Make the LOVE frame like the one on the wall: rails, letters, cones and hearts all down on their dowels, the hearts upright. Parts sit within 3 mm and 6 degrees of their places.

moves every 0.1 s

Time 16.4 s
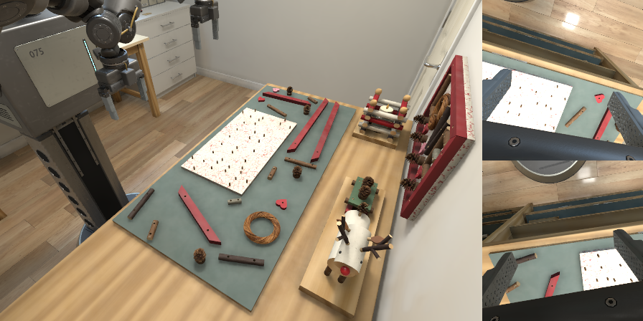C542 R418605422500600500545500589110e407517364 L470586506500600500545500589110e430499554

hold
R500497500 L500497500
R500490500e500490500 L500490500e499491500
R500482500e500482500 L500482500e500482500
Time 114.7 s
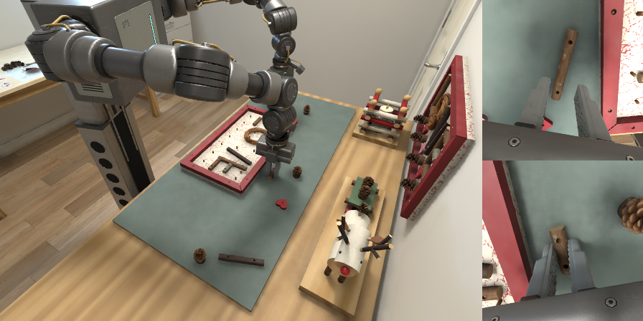C542 R526656404500600500591501458014e481557374 L540640501500600500422500437029e514548551

R500499499
R500494499
R499488500
R497475500
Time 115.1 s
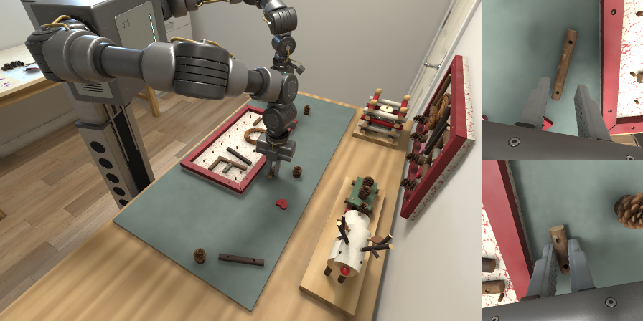C542 R526653403500600500591500458014e481555374 L540640501500600500422500437029e514548551

R493465499500501500500e494473492
R482465497500502500500e489472483
R469472495500503500500e485477476
R458484493500505500500
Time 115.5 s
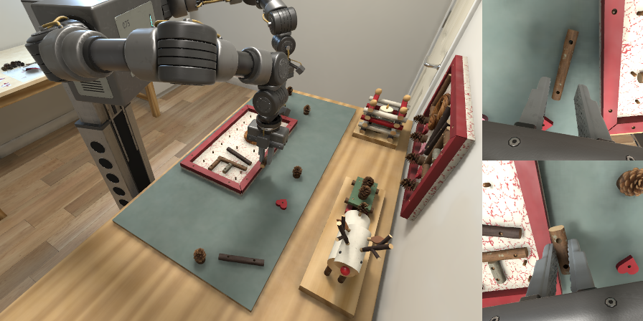C542 R517640402500600500589500455014e477545367 L540640501500600500422500437029e514548551

R452494491500506501500
R454500492500505501500
R461503493500504501500
R475511496500503501500
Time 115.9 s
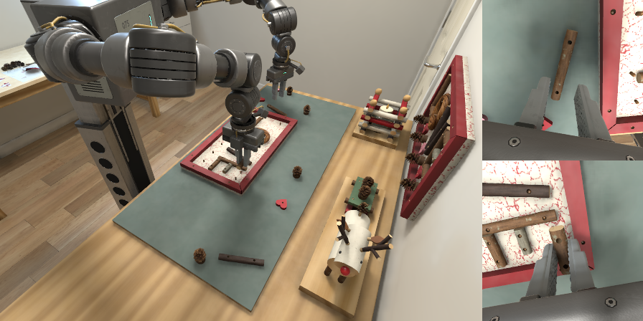C542 R502640399500600500586500449014e469544355 L540639501500600500422500437029e514548551

R487519498
R495522500
R499517500
R500510500
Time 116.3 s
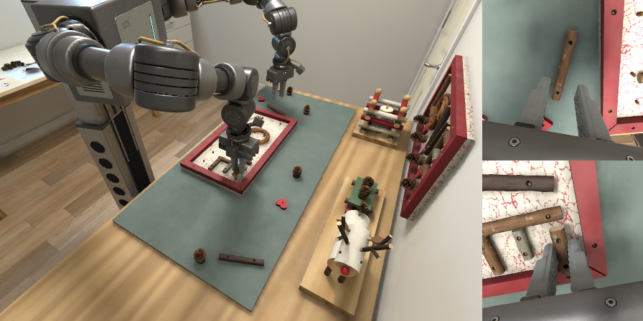C542 R498647399499600500585501448014e470549354 L540640501500600500422500437029e514548551

hold
hold
hold
hold
R500501500
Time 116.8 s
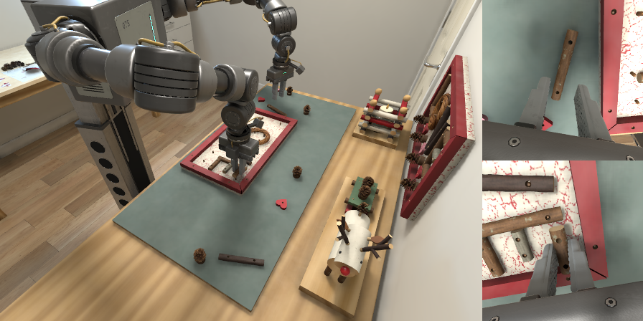C542 R498648399499600500585500448014e470550354 L540640501500600500422500437029e514548551

R499503501500500499500
R499504501
R499505500
R500505500
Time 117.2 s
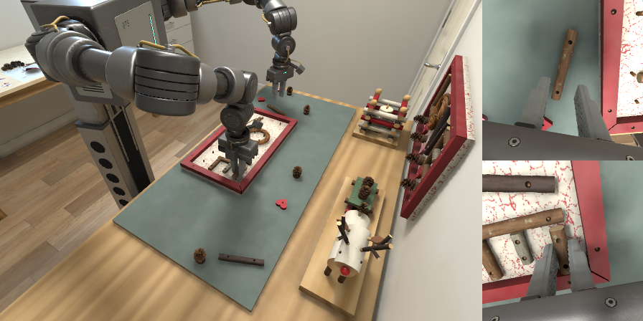C542 R498650399500600500585500448014e470551354 L540640501500600500422500437029e514548551

R500505500
R500505500
R500505500
R500505500
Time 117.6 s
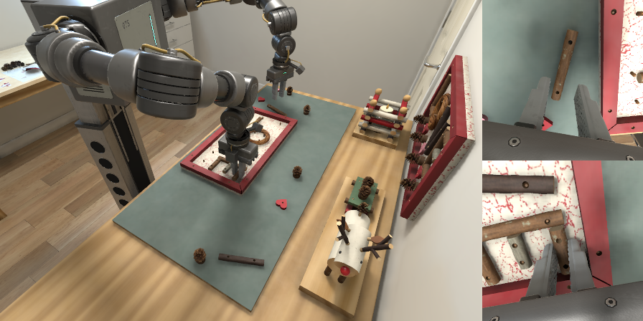C542 R498652399500600500585500448014e470553354 L540640501500600500422500437029e514548551

R500505500
R500504500
hold
hold
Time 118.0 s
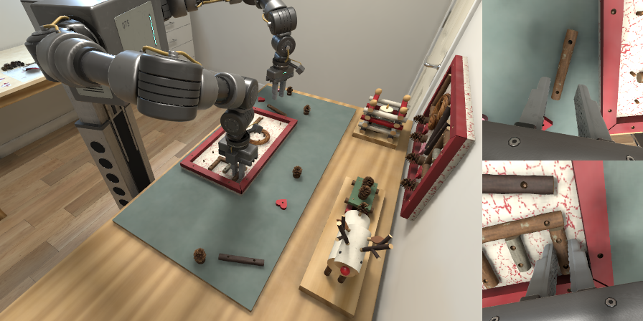C542 R498653399500600500585500448014e470553354 L540639501500600500422500437029e514548551

R500501500501500500510 L500508499
R500501500501500500506 L500516499500500501500
L500525499
R500500500 L501529499
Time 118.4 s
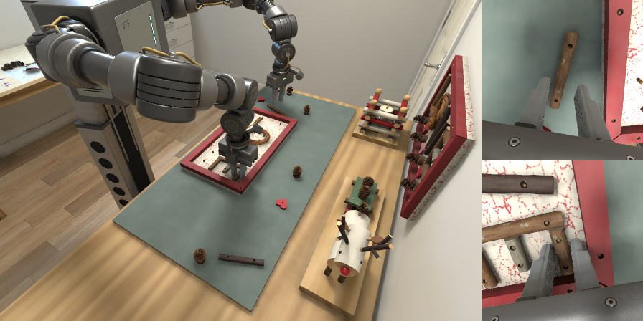C542 R498653399500600500585500448020e470554354 L540647501499600500422499437029e514552550

R500494501 L500529500
R500486500e499487501 L500524500
R500475497500502500500 L500516500
R500468490500505500509 L500508500500501500471
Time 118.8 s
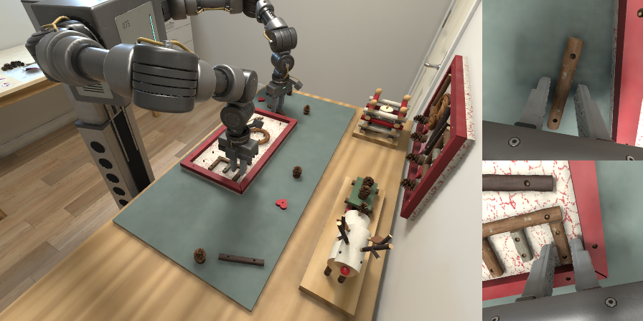C542 R498648398500600500585500447020e469549353 L540655501499600500422499437029e515558549

R500472475500512500500
R501482458500520500500
R502492442500528500500
R502497430500533500500
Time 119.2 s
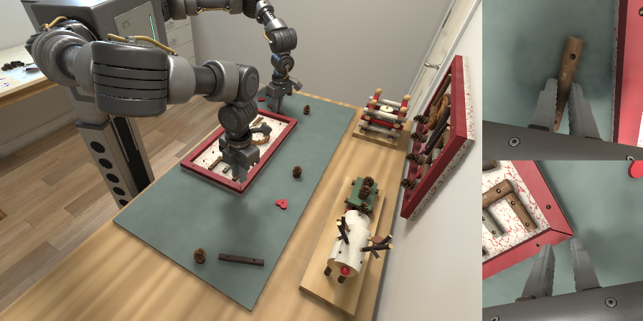C542 R499639383501600500569500427020e460545343 L540656501499600500421499438014e515559548

R502500425500536500500e467502470
R502500424499537500500
R503500424499537500500 L500495501
R503500426500536500500 L499488500500499500500
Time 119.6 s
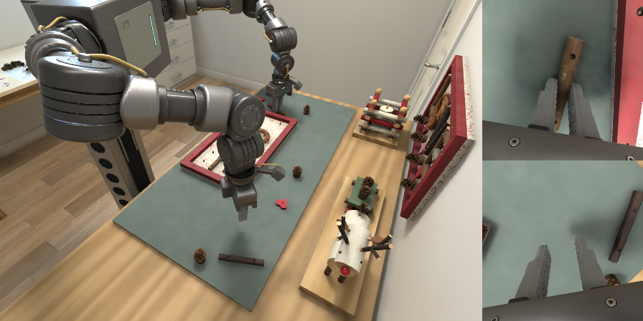C542 R500639349500600500518500402029e447546332 L540655501499600500421499438014e515558549

R502500435500531500500 L498475495500498500500
R501500447499525500500 L496465489500495500500
R501500466499517500500 L491464475500490500500e500476483
R501500482499509500500 L486473461500484500500e500474468
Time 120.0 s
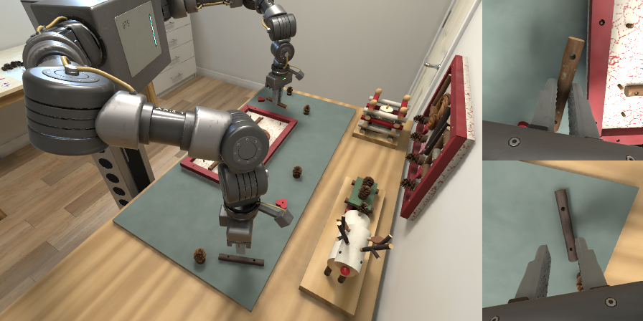C542 R501639331500600500488500401029e443549329 L538643496500600500426499432014e515551547

R501500494 L483485452500481500500
L484496453500481500500
L488510465500486500500
L493520481500492500500
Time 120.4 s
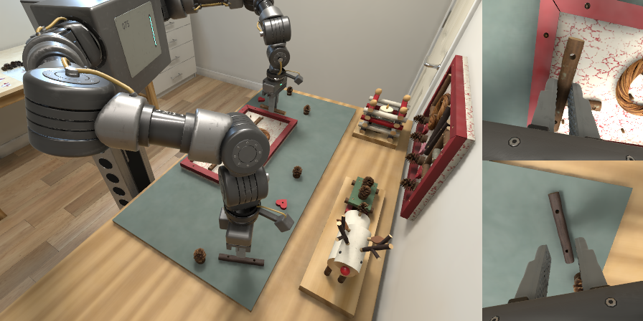C542 R501640329500600500485500401029e443549329 L532642477500600500446500416014e515549532

L497522494
L500517499
L500509500500500500500
hold
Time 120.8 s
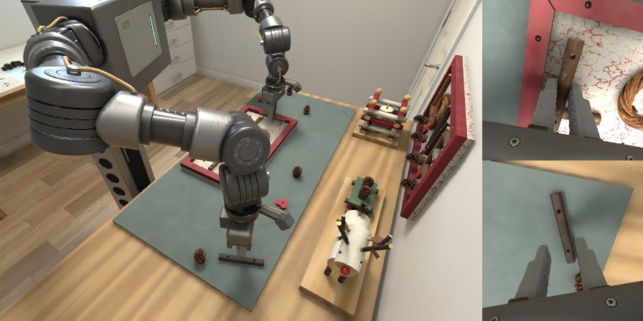C542 R501639329500600500485500401029e443549329 L532648476500600500447500415014e515554529

hold
hold
hold
hold
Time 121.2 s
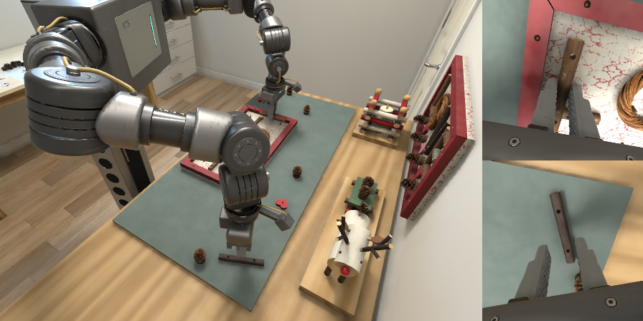C542 R501639329500600500485500401029e443549329 L532648476500600500447500415014e515554529

L500500500
L500502500500499500500
L501504501
L501505501
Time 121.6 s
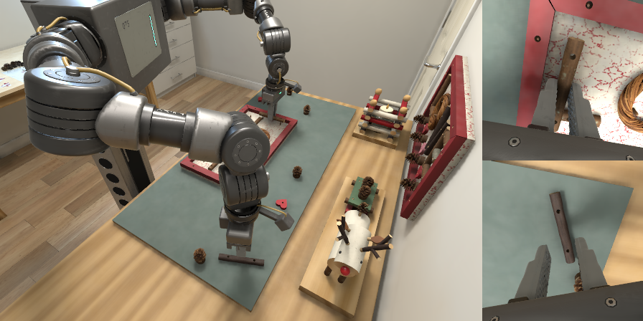C542 R501639329500600500485500401029e443549329 L532649476500600500448500415014e515555529

L501505501499500499500
L500505500
L499505500
L500505500
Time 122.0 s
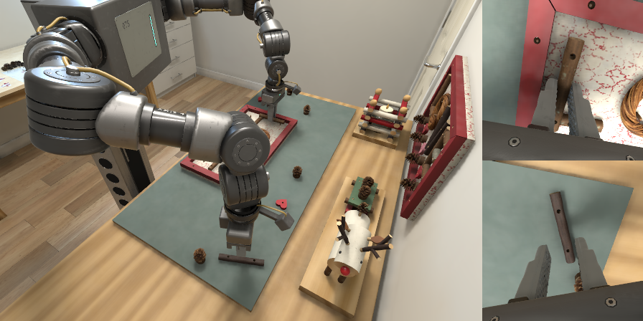C542 R501639329500600500485500401029e443549329 L532651476500600499448500415014e515556530

L500505500
L500505500
L500505500
hold
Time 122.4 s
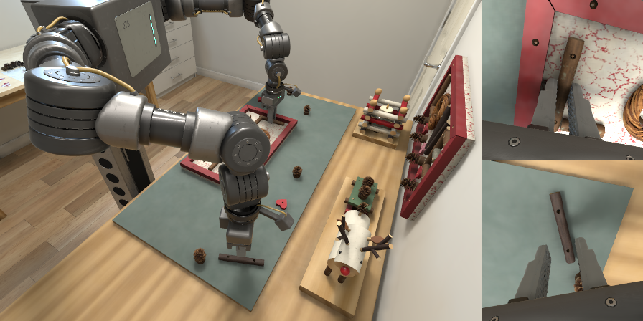C542 R501639329500600500485500401029e443549329 L532653476500600499448500415014e515558529

hold
hold
R499507500 L500501501500500500510
R498515500500501500500 L500500501500500500506
R498525499 L500500500
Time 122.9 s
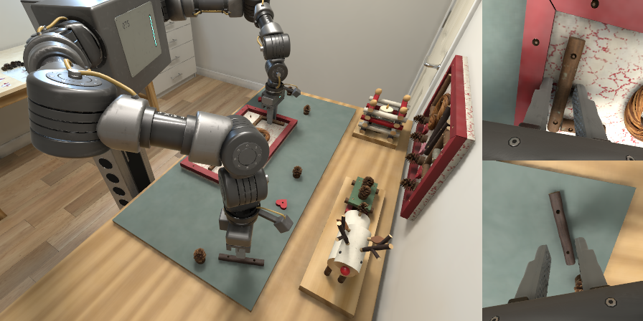C542 R501641329500600500485500401029e443551329 L532653477500600500448500415024e515558529

R499530499 L500498499
R499529500 L500494500
R499524500500500500500 L500487501
R500515501 L501476504
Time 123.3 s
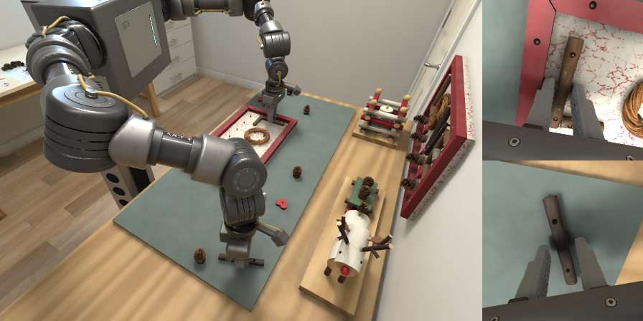C542 R500654329500600500484500401029e445557330 L532651477500600500448500415020e515556530

R500508501500500500471 L503468509500500500525
R500503500 L510471523500499500500
L516481538e498482531
L524492554500498500500
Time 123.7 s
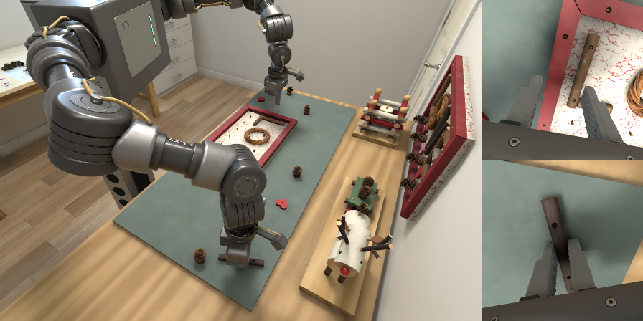C542 R500656329500600500484500401015e446559330 L534641483500600500449500414045e515548538

L528497563500498500500
L530500570500497500500
R500499501 L530500570500497500500
R500495501 L530500570
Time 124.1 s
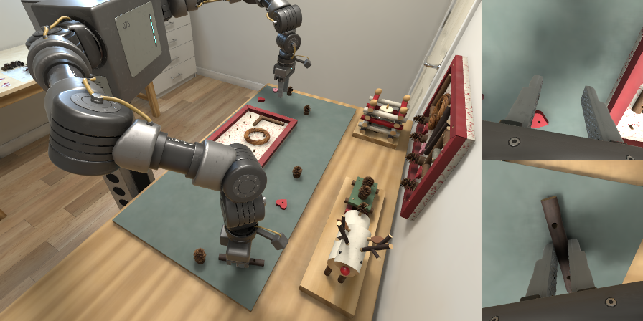C542 R500656329500600500484500401014e445559330 L547640512500600499452499412045e512547557

R500488501 L529500567501498500500
R500475503e497482499 L525500558501498500500
R500465508 L521500547500498500500
R501465522500501500500 L513499530
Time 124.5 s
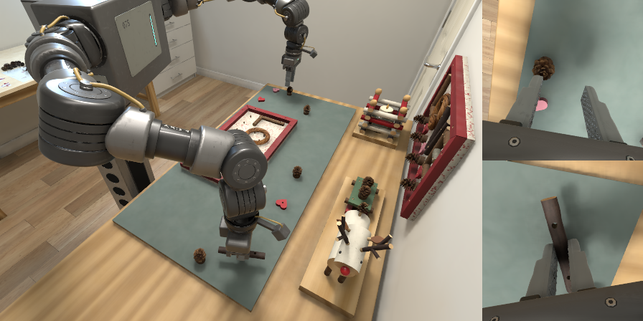C542 R500647330500600500484500401014e444553329 L558639535500600499454499411045e510548567

R501473537 L506500517
R502485551500502501500 L503500506
R503494560500503500500
R503499566501503500500
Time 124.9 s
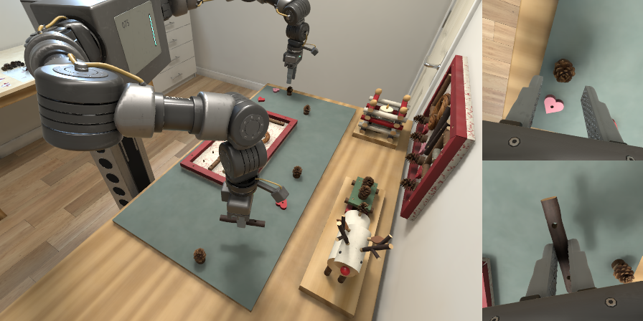C542 R501639346500600499482499402014e447549332 L559639540500600499454499411045e509548568

R503500568501503500500e526499520
R503500568e530491526
R503500567500503500500e533490532
R503500567500503500500e534494536
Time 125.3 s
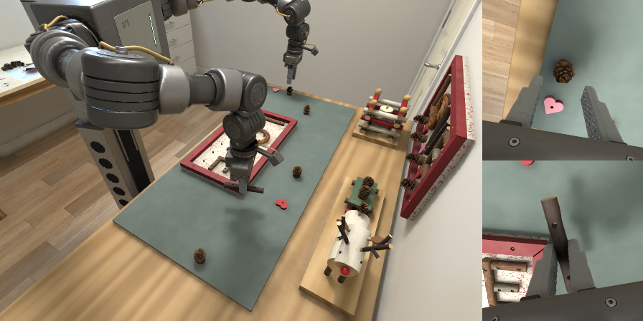C542 R502639377500600500478500403014e459547342 L559640540500600499454499411045e509548568

R503500567501503500500e533498538
R503500568501503500500
R503499568501503500500
R503499568500503500500
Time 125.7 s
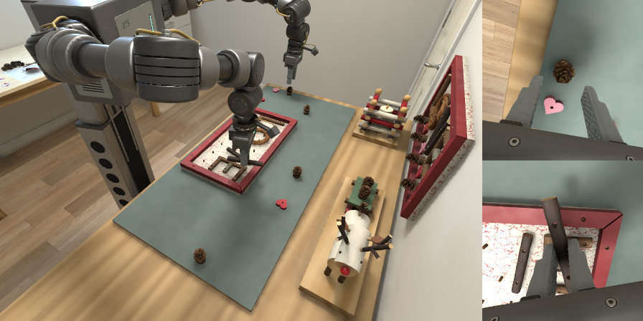C542 R504639404500600500473500404014e472546358 L560640540500600499454499411045e509548568

R503500566500503500500e528494554
R502501556e521490548
R502502546501501500500
R501510530501501500500
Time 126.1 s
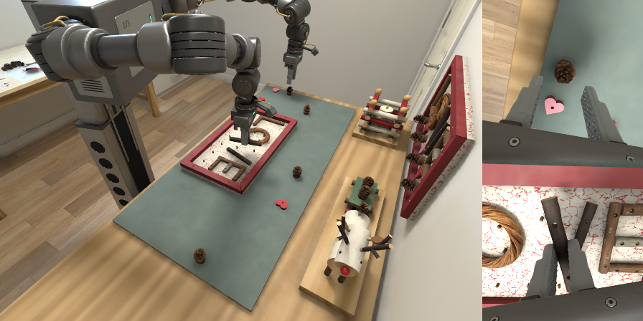C542 R504640428500600500471500404014e481545378 L560640540500600499454499411045e509548568

R501518515
R500521504
R500517501
R500510500
